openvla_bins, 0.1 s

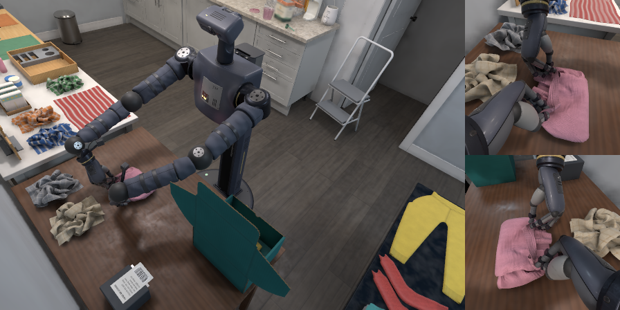R -530 106 1248, 33 29 90, 26 88 -39, 0, tips 11 52 120, 21 46 124, 3 63 125, -13 53 122, -28 55 110. L -443 170 1197, 29 26 92, 95 1 -30, 0, tips 15 -36 123, 21 -50 125, 4 -52 124, -13 -49 122, -28 -51 110. Base. Camera 1057, 11 -70 -71

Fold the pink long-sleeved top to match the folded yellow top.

128 128 128 128 128 128 67 128 119 130 128 134 128 128 131 129 128 132 128 128 131 128 128 128 128 128 128 128 69 127 137 129 128 121 127 129 126 128 129 125 128 129 122 127 128 128 128
